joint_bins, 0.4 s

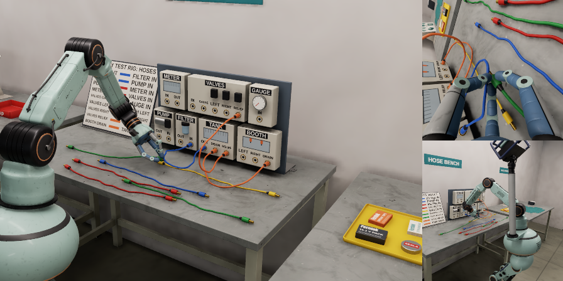R joints -15 42 93 -55 69 -37, 494 -53 74, -2 -77 -63, 1 63 -77, 10, tips 0 -10 146, 13 6 147, -14 6 146. Torso joints 256. Base. Camera -787 -1092 748, 79 50 -35, 53 -85 1

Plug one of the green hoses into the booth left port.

138 61 176 127 89 87 1 128 128 128 128 128 128 128 128 128 128 128 128 128
